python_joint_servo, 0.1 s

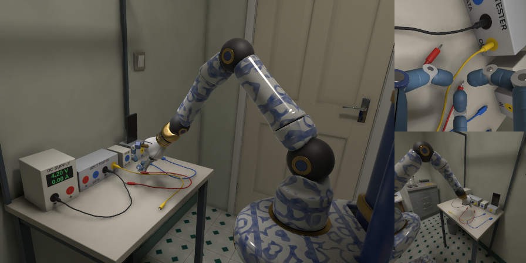R joints 36 41 2 106 -71 -16 111, 598 -292 76, 66 -12 -74, 21 -92 33, 21, tips 0 -19 132, 16 9 133, -16 9 132. Torso joints 542. Base. Camera 287 668 564, 8 -94 -33, -99 -11 5
arm.servo_j([0.636, 0.712, 0.031, 1.847, -1.233, -0.284, 1.929])
arm.gripper.move(0.021)
arm.move_thumb(0.000, -0.019, 0.132)
arm.move_index(0.016, 0.009, 0.133)
arm.move_middle(-0.016, 0.009, 0.132)
torso.move(0.542)
base.move(0.000, 0.000, 0.000)

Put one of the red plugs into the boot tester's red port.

arm.servo_j([0.672, 0.697, 0.043, 1.842, -1.762, -0.314, 2.324])
arm.move_thumb(0.000, -0.019, 0.133)
arm.move_middle(-0.016, 0.009, 0.133)
torso.move(0.543)
